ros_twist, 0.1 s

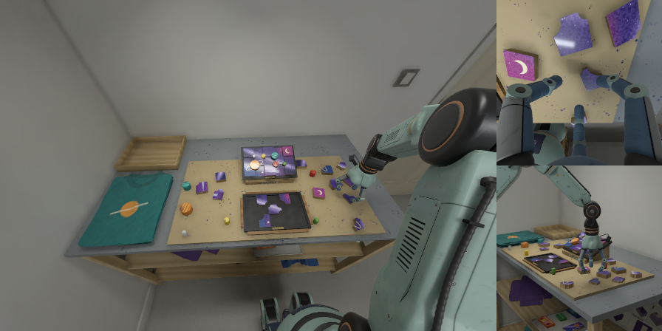R 427 -253 75, 0 0 -100, -50 -86 0, 60, tips 0 -38 147, 33 19 147, -33 19 147. Base. Camera 52 204 678, 68 -4 -74, -6 -100 0

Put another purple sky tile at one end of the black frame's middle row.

twist: {linear: {x: 0.000, y: 0.000, z: 0.000}, angular: {x: 0.00, y: 0.00, z: 0.00}}
gripper: {position: 0.060}
thumb: {thumb_x: 0.000, thumb_y: 0.000, thumb_z: 0.000}
index: {index_x: 0.000, index_y: 0.000, index_z: 0.000}
middle: {middle_x: 0.000, middle_y: 0.000, middle_z: 0.000}
cmd_vel: {linear: {x: 0.005, y: -0.065}, angular: {z: 0.00}}
